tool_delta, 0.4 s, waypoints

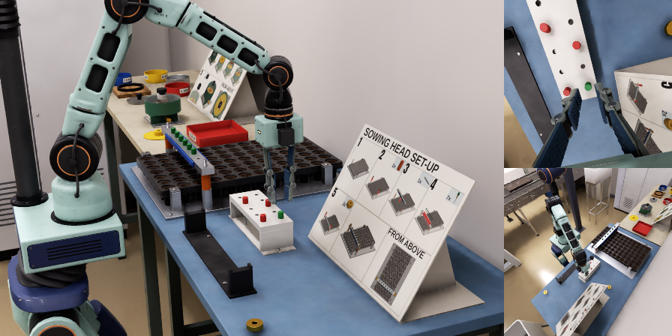R 42 647 1635, -1 100 0, 93 0 36, 27. Base. Camera 1656, -1 34 94, 100 4 0

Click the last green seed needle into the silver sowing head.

R499500537500499500500 B500500500
